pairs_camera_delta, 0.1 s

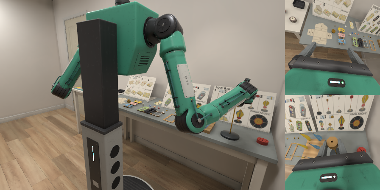R 589 52 883, 34 37 86, 90 14 -42, 35. L -425 -164 1345, 59 47 66, 73 4 -69, 110. Base. Camera 500, 2 -97 -26

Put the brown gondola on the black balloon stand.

R: position x=-1 y=+38 z=+11 rotation rx=+0.1 ry=+0.1 rz=-0.1 grip=-10 | L: position x=+0 y=+0 z=+0 | base forward=+0 left=+0 turn_left=+0.0
